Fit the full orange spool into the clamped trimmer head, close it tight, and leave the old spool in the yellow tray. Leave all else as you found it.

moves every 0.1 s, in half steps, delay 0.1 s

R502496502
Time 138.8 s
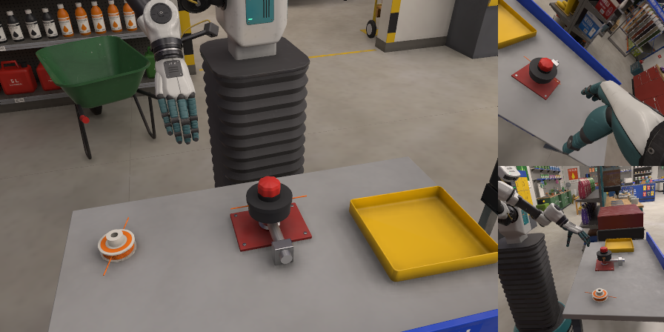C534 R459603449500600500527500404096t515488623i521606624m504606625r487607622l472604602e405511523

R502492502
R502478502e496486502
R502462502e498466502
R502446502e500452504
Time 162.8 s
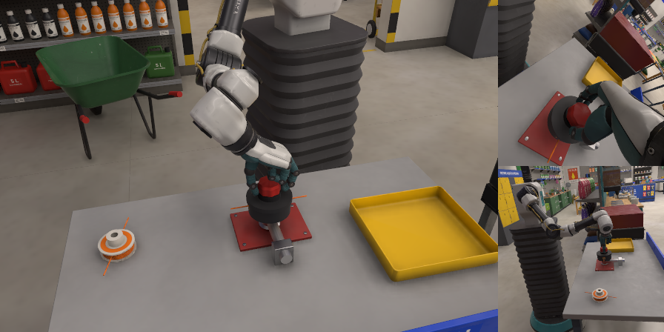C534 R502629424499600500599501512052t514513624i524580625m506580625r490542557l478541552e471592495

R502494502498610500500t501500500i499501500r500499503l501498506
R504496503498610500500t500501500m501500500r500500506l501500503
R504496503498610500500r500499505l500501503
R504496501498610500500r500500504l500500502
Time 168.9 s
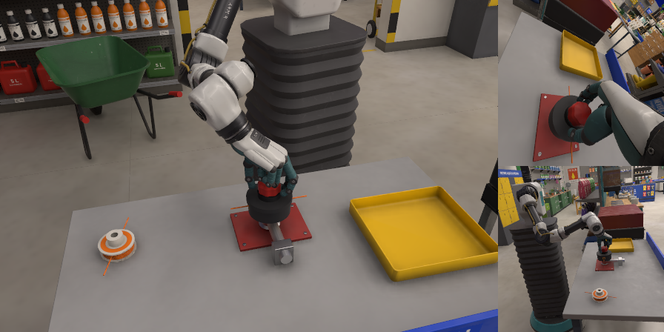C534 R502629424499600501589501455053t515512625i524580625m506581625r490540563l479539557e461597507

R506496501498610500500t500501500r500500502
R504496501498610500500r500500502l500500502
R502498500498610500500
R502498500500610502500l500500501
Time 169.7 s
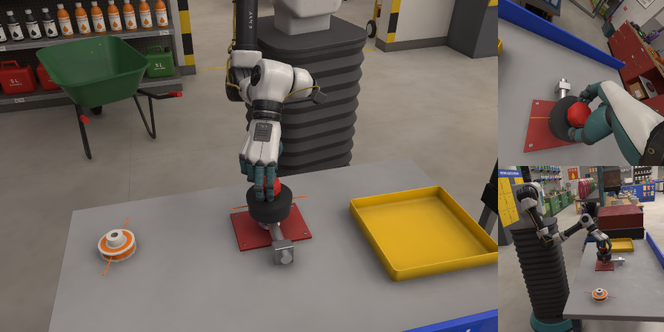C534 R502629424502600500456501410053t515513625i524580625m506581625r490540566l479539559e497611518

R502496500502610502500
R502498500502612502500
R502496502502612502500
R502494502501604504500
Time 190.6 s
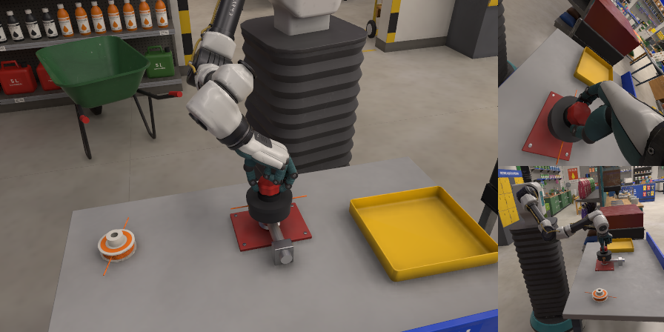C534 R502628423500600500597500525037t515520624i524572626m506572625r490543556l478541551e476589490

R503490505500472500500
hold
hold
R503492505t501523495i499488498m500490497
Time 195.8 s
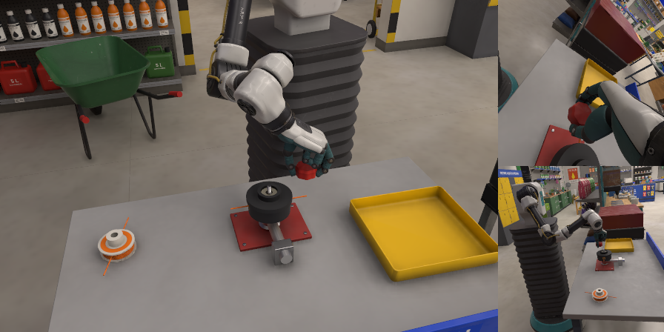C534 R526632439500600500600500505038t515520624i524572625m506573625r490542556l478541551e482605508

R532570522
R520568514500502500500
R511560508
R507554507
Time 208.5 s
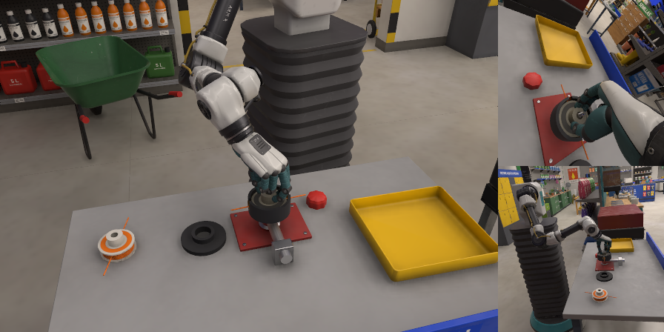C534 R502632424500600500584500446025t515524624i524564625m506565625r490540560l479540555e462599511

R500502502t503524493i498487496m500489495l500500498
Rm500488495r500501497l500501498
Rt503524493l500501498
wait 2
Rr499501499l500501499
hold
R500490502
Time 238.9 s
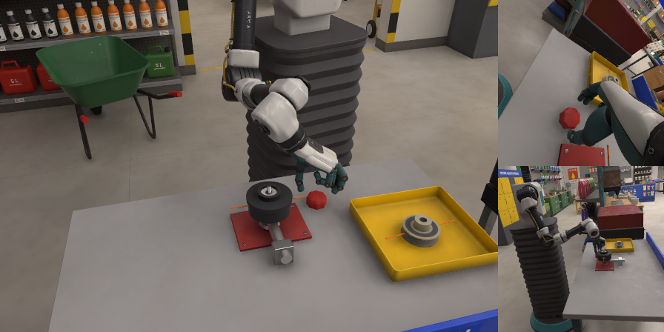C534 R531647443500600500600500495061t515508624i523585625m506585625r490541566l479539560e489610517

R500528502
R500522502
R502516502
R502512502
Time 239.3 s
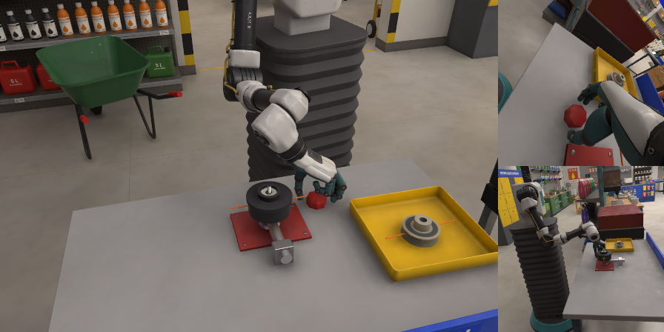C534 R531652443500600500600500495061t515508624i523585625m506585625r490541566l479539560e489611518

hold
hold
hold
Rt500505500i500495500m500495500
hold
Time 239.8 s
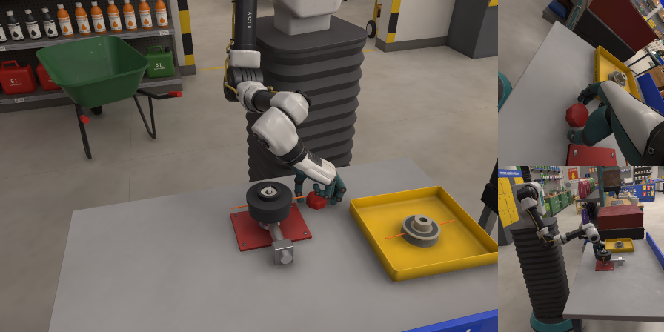C534 R531653443500600500600500495060t515509624i523584625m506584626r490541566l479539560e490611518

Rt500505500i500495500m500495500
Rt500504500i500495500m500495500
Rt500504500i500495500m500495500
Rt500504500i500495500m500495500
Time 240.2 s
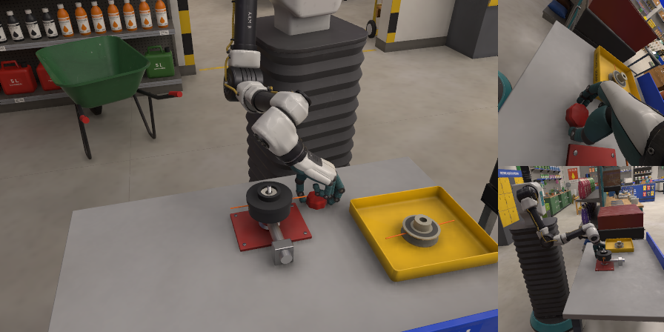C534 R531653443500600500600500495047t515515624i523577625m506577626r490541566l479539560e490611518

Rt500504500i500496500m500495500
Rt500504500i500496500m500495500
Rt500499500i500499500m500494500
Rt501510498i500496499m500496498r500500499l500500499
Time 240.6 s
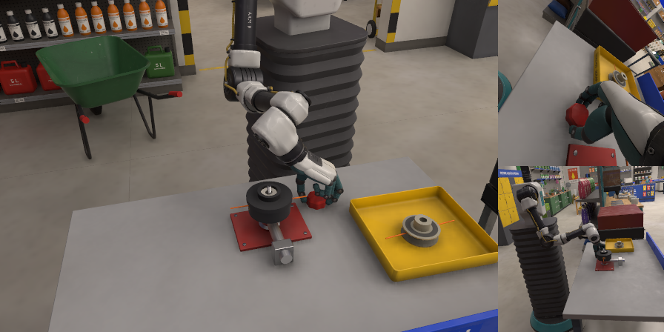C534 R531653443500600500600500495041t515516625i524573625m506573626r490541566l479539560e490611518

Rt502522496i499492499m500492497r500500497l501500497
Rt502531492i499488497m500489495
R502486502t502528493i499487497m499487496r500500497
R500468502500498500500t502528492i498484496m499485495r500500497l501500497
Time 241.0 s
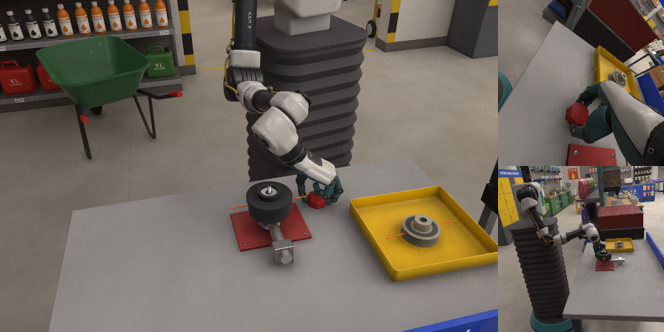C534 R531653443500600500600500495038t515520624i524573625m506573625r490540563l479539557e489611518

R496444497500494500500
R491424494500492500500r500500497
R484410489500492500500r500500497l500500498
R476408485500492500500
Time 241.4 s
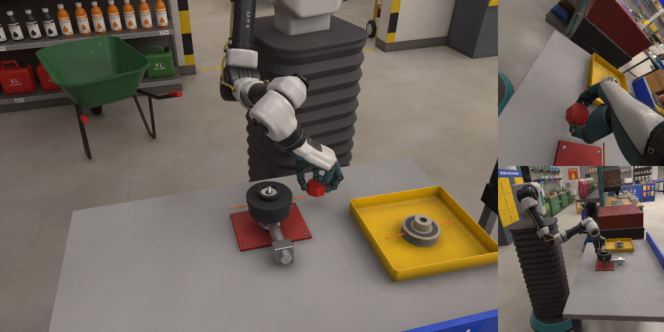C534 R529639442500600499600500499037t516520624i523573625m505572625r490540560l479539554e486608513

R464414477502492500500t501528492r500501497l500501498
R449428466502492500500
R435444457500492500500
R427456454500492500500
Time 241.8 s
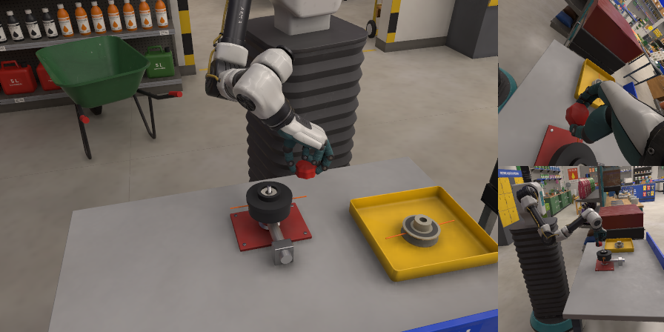C534 R519624435500600500600500505037t515520624i523573625m505572625r491541557l479540552e476600503

R427468454500492500500r499501499l500501499
R435482457500492500500
R445494465500494500500
R460502474500496500500
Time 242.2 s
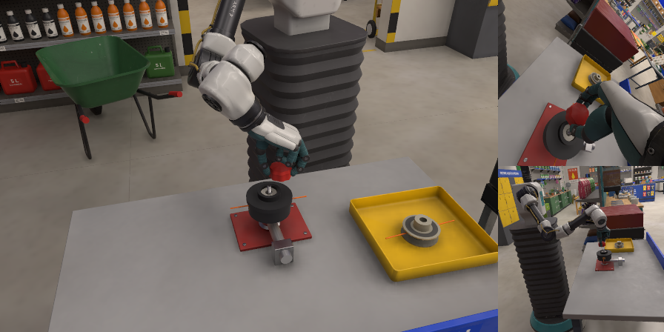C534 R505620426501600500599499511037t515520624i523573625m505572625r490542556l479541551e469591496

R476504485r500501499l500501500
R491502496498498502500
R500498502
hold
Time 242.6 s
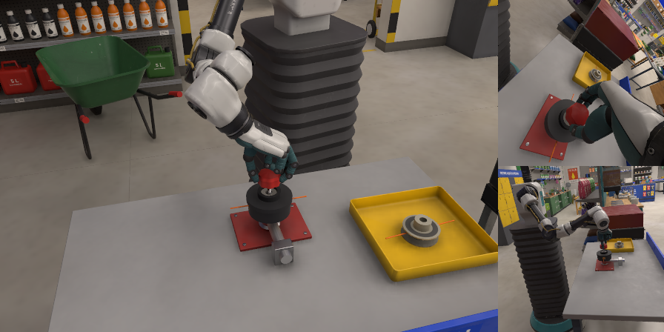C534 R502622423500600500599500512037t515520624i523573625m505572625r490543556l478542551e469590494

R502496502500500500500
hold
hold
R502498502
R502500502
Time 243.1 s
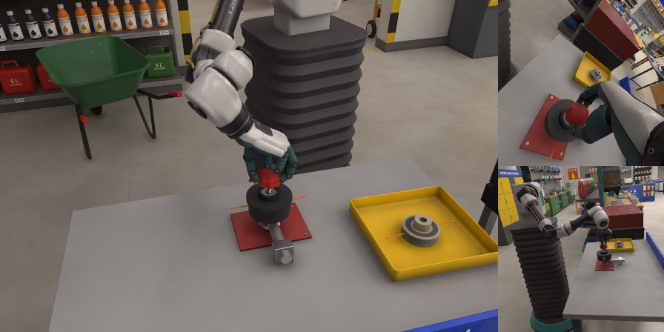C534 R502622423500600500599500512037t515520624i523573625m505572625r490543556l478542551e469590494

R501504504
R499506504
R500508502
R502506502
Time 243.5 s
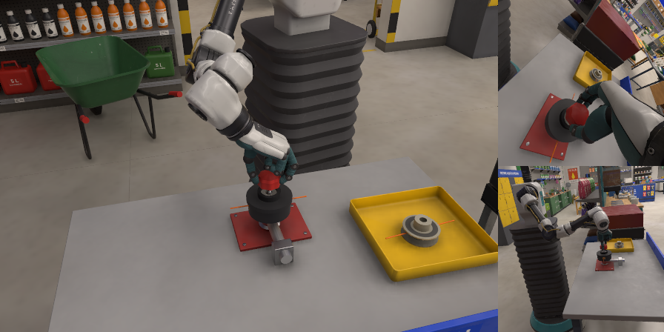C534 R502623423500600500599500512037t515520624i523573625m505572625r490543556l478542551e469590494

R502506502
R501504504
R501502504
hold
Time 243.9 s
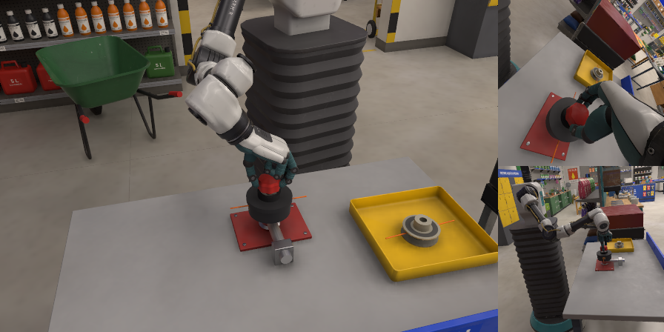C534 R502625423500600500599500512037t515520624i523573625m505572625r490543556l478542551e470591495

Rt500528492m501486496
R502496502
hold
hold
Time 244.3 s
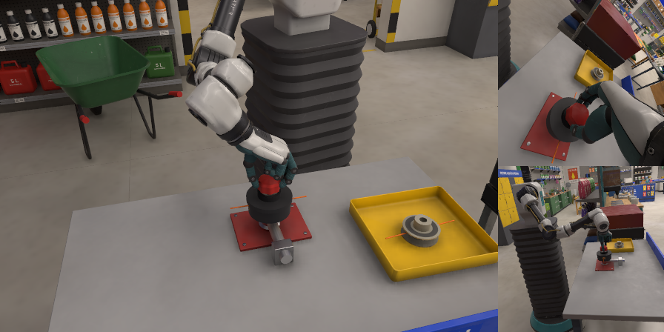C534 R502625423500600500599500512037t513520624i524572625m507573625r490543556l478542551e470591495

R502498502500502500500
R502500502500508500500
R501502504500518500500
R500500502500542500500t504528492m499485495
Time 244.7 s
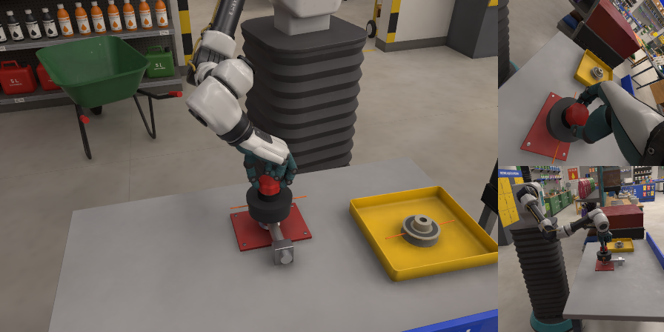C534 R502626423500600500600500508037t513520624i524572625m507573625r490543556l478542551e468592496

R500500502500574500500
R500500502500598500500
R501500504500608500500
R501500504500610500500
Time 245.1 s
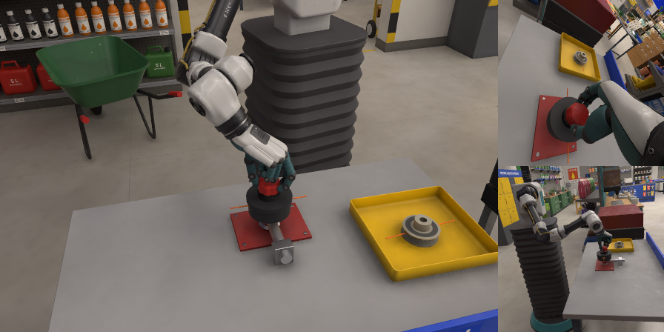C534 R502626424500600500590500455037t514520624i524572625m506572625r490543556l478542551e460596509

R502500502500610500500
R502500502500610500500
R502500502500610502500
R502500502500610502500
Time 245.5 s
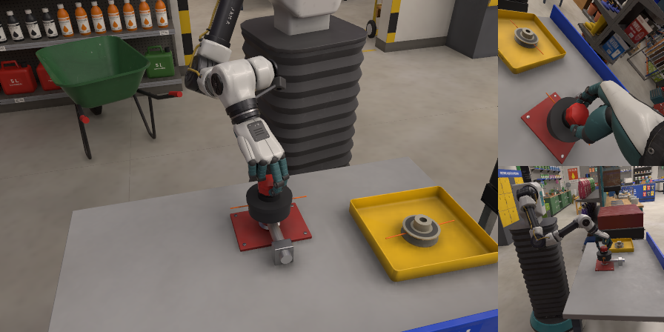C534 R502626424501600500533499406037t514520624i524572625m506572625r490543556l478542551e474607518

R502500502502610502500
R502500502502612502500
R502500502502610502500
R502498502502610502500
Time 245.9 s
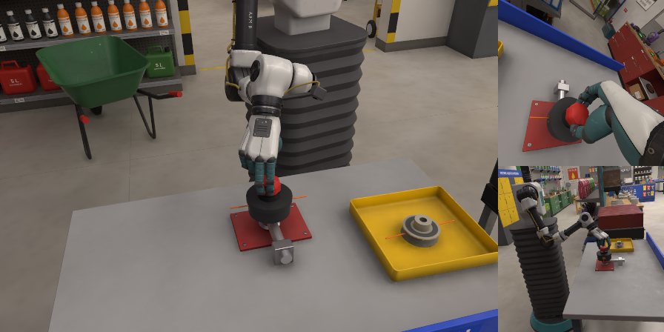C534 R502626424501600500457500410037t514520624i524572625m506572625r490543556l478542551e499611517

R502498502502610500500
R502500502502610500500
R502498502502610500500t504529492
R502498502502584502500
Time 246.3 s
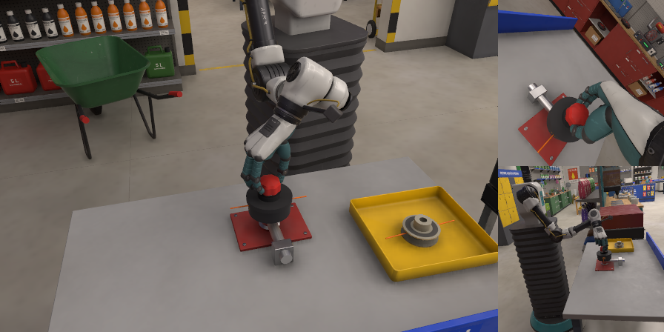C534 R502626424501600500406501466037t514520624i524572625m506572625r490543556l478542551e512603505

R502498502500546502500
hold
hold
hold
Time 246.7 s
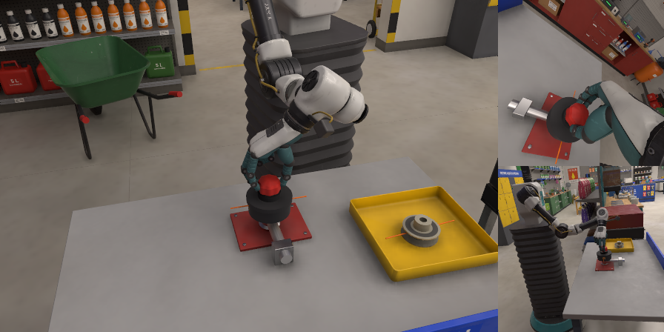C534 R502626424500600500400500495037t515520624i523572625m506572625r490543556l478542551e514600501

R502498502500498500500t502515497i499492499m500493498
R502498502500496500500t499500500i500500501m500500501
R502498502500492500500t500498500i500502500m500502500
R502498502500484500500t500496500i500504500m500504500
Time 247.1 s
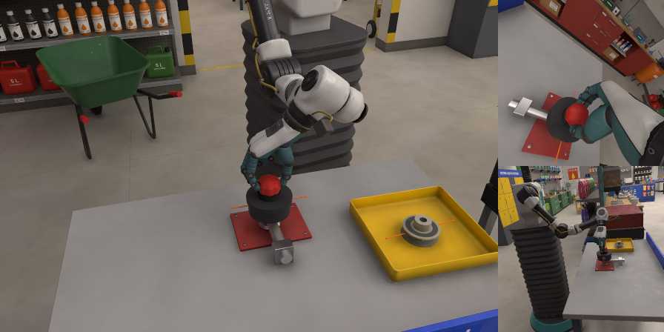C534 R502626424500600500400500493040t515518624i524573626m506573626r490543556l478542551e513600502

R502498502500452500500t500493499i500508499m500508499r500499502l500499501
R502498502500416500500t500494500m500508500r500497503l501498505
R499496504500394500500t500497500i500503500m500504500r500498506l500499503
R499494504500392500500r500499504l501499506
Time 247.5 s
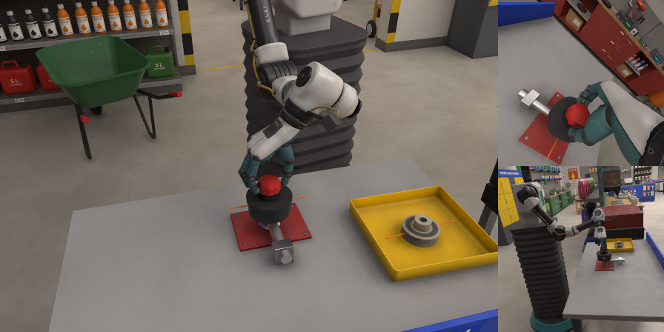C534 R502627423500600500412500453054t515512624i524581625m506581625r490540558l478540554e508607511

R500496502498392500500t500501500l500499504
R502496502498392500500t500501500r500500502
R502496502498392500500r500500502l500500502
R502496500500392500500r500500502l501500501
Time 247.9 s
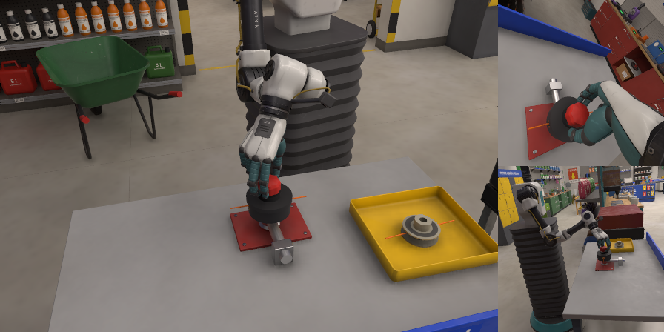C534 R502626424500600500469500405053t515512624i524580625m506581625r490540562l478539558e490611519

R502496500500390500500r500500502l501500501
R502496502500392498500r500500502
R502496502500392498500r500500502
R500498502500394498500
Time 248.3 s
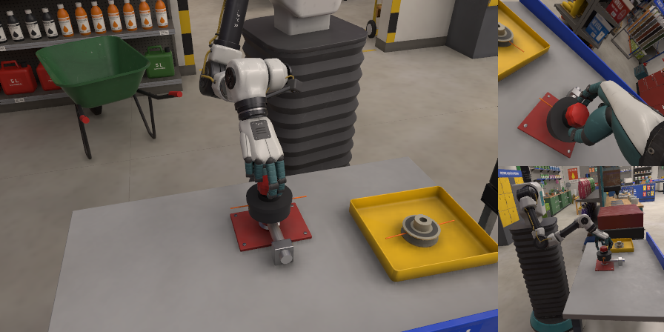C534 R502626424499600500545500411053t515512624i524580625m506581625r490540565l479539559e465603515

R500496500500394498500
R500496500500392498500
R500494500502392500500
R502494500502390500500
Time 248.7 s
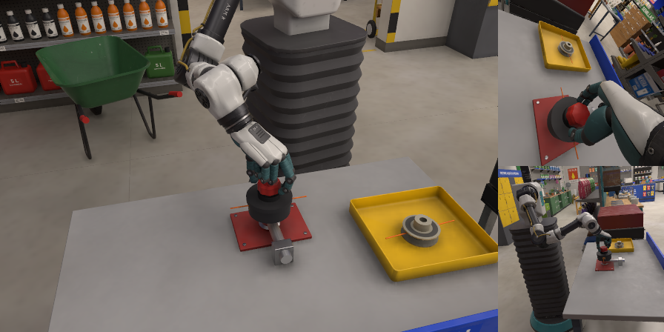C534 R502626424500600500594500466053t515512624i524580625m506581625r490540566l479539559e463594503

R502494500500390498500
R502496500500398498500
R502494502500434500500
R503494505
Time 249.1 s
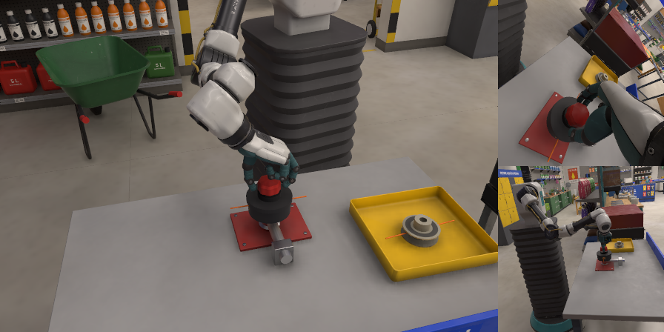C534 R502626423501600500593499538053t515512624i524580625m506581625r490540566l479539559e478588489

R499496506500496502500
hold
hold
Rt500505500i500495500m500495500
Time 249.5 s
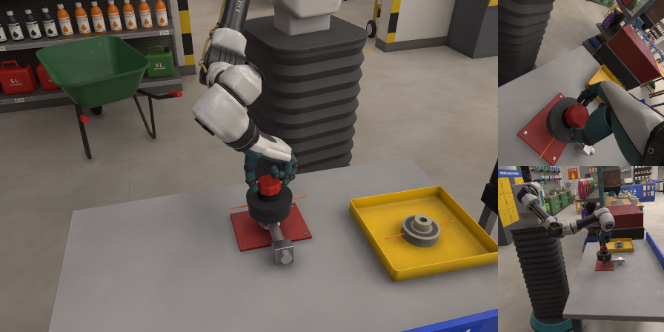C534 R502626424500600499591500542053t515512624i524580625m506581625r490540566l479539559e478588488

hold
R502496502500502500500t500505500i500495500m500495500
R500496502500504500500t500504500i500495500m500495500
R499496504500506500500t500504500i500495500m500495500
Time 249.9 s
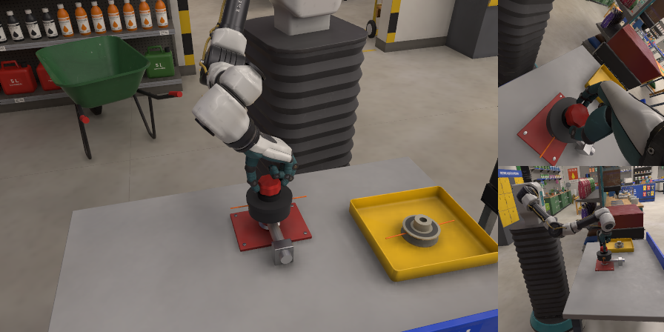C534 R502626424500600500591500541043t515517624i524575625m506575625r490540566l479539559e478588488

R501496504500510500500t500499500i500501500m500498500
R500496502500524500500t501510498i499495499m500496498r500500499l500500499
R500496502500542500500t503521496i499491498m500491497r500500497l500500497
R500498502500572502500t503529492i499486497m500486495
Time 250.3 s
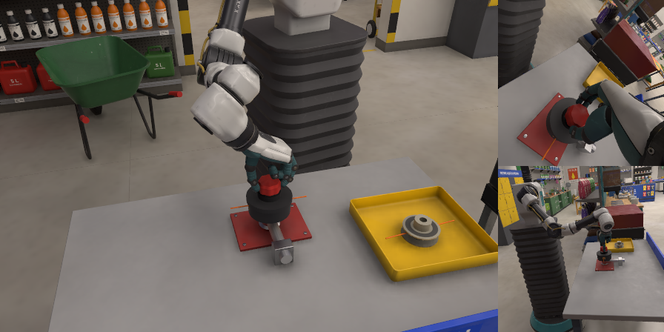C534 R502626424501600500594500533041t514518624i524574625m506574626r490540566l479539559e476589490

R499496504500598502500t503527493r500500497
R499496504500608500500t503527493i498485497m499484496r500500497l501501498
R501496504500610500500m499484495l501501498
R501496504498608500500r500500497l501501498
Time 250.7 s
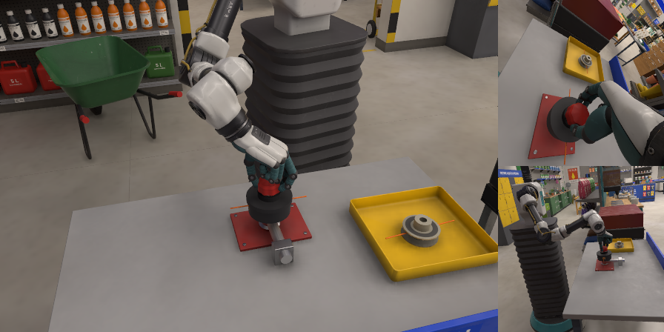C534 R502626423500600501593500464038t514521624i524573625m506574625r490540561l479540556e461596507

R502496502498610500500l500500498
R502496502500610502500r500501497l500500498
R502496502500610502500
R502496502500610502500l500501498
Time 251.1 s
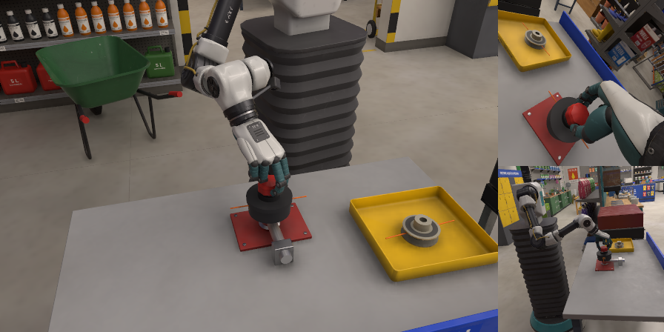C534 R502626424501600500541500409038t515521624i523573625m506574625r490540558l479540553e471606517

R502496502502610502500
R502496502502614502500r499501499
R502496502502614502500
R502496502502618502500
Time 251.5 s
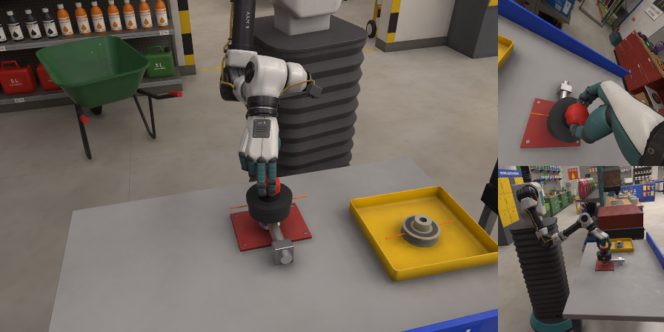C534 R502626424501600500466500406038t515520624i523573625m506573625r490541557l478541552e496611518

R502496502502620502500r500501499
R504496503502618500500
R504496503502618500500
R502496502502596500500
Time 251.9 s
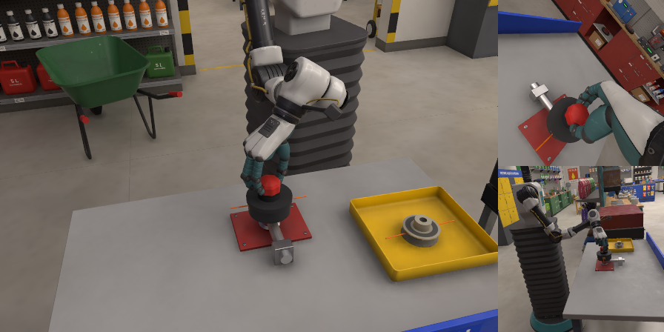C534 R502626424501600499412500452038t515520624i523573625m506573625r490542556l478541551e509606510

R502496502502552502500
hold
hold
hold
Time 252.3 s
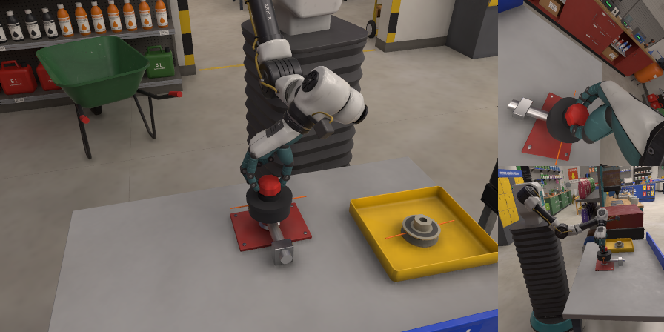C534 R502626424499600500400499495037t514520624i523572625m506573625r490542556l478541551e514600501

Rt501516497i500492499m500492498
R502496502500498498500t500502500i500499500m500499500
R502496502500494498500t500498500i500502500m500502500
R502496502500484500500t500496500i499504500m500504500
R504496503500450500500t500493500i500507500m500507500r500499502l500499502
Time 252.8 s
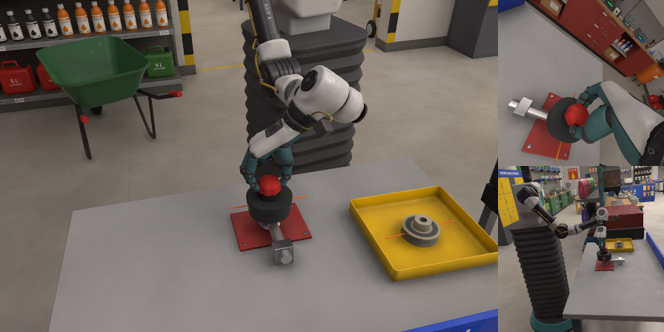C534 R502626424500600500400500492042t515517625i523574626m506575625r490542556l478541551e513601502

R503498505500414500500i500506500r500500504
R501498504500394500500t500497500r500499503l500498505
R499496504498394500500i500501500m501501500r500499506l500499504
R500496502498392500500t501501500
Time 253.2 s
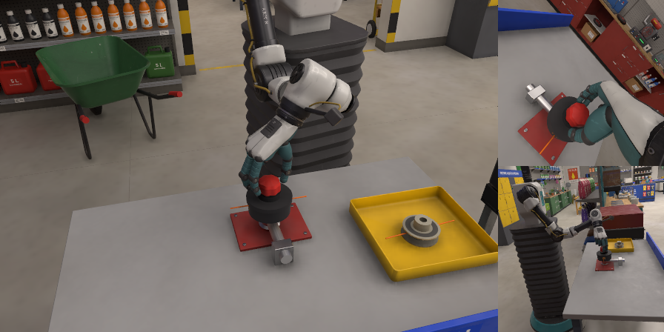C534 R502626424500600500422500437054t514512625i523581626m506581625r490541560l478540555e505609514

R500496502500392500500r500499504l501500502
R500496502500390500500r500500502l501500502
R502496502498390500500r500500502
R502498502498392500500l500500502
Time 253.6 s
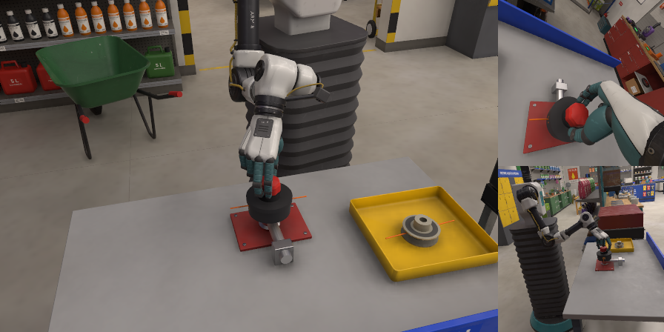C534 R502626424500600500489500401053t515513625i523581626m507581625r490540565l479539558e483610519

R502498502500392500500
R502496502502392498500
R502496500502394498500
R500496500500394498500
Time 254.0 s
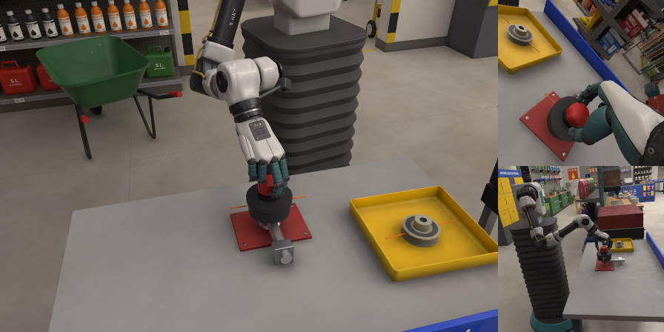C534 R502626424499600500561500421053t515513625i523581626m507581625r490540566l478539560e462600513

R500496500500392498500
R500496500502390498500
R502496500502392498500
R502496500500390498500
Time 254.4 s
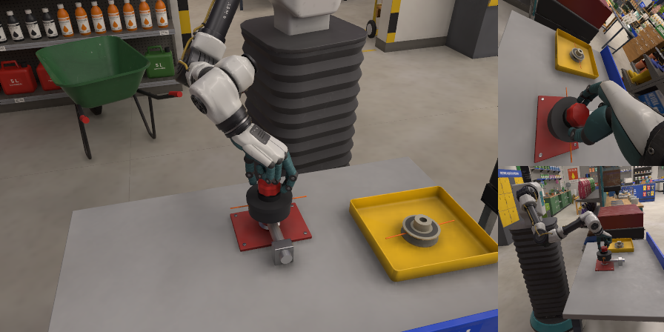C534 R502626424500600500599500485053t515513625i523581626m507581625r490540566l478539560e466593499

R502494500500398500500
R504494503500434500500
R501494504500474500500
R497496506
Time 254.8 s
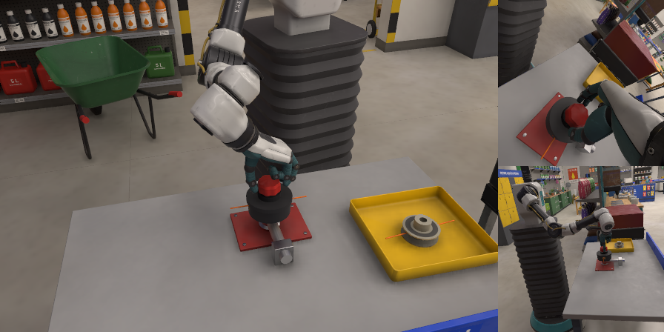C534 R502626423501600500591499542053t515513625i523581626m507581625r490540566l478539560e478588488

hold
hold
hold
hold
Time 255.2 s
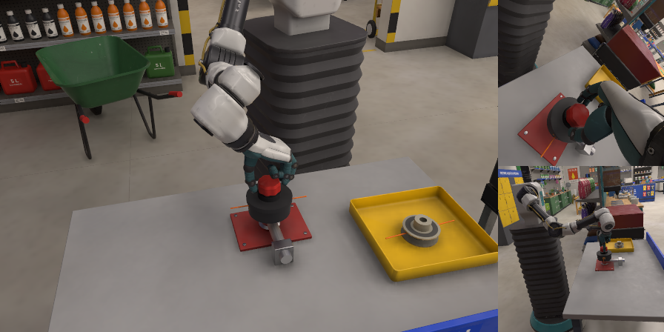C534 R502626424501600500591499542053t515513625i523581626m507581625r490540566l478539560e478588488

R504498501
hold
hold
hold
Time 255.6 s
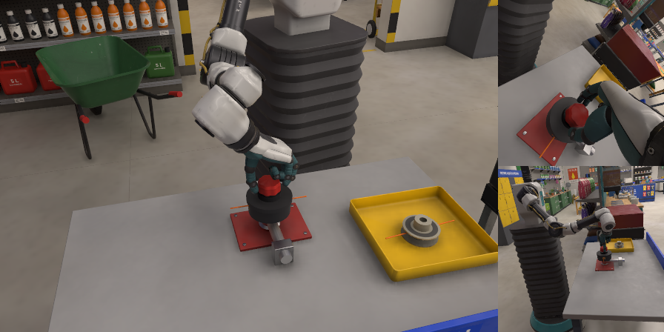C534 R502626423501600500591499542053t515513625i523581626m507581625r490540566l478539560e478588488

Rt500505500i500495500m500495500
hold
R502496502500502502500t500505500i500495500m500495500
R501496504500504502500t500504500i500495500m500495500
R501496504500506500500t500499500i500494500m500495500
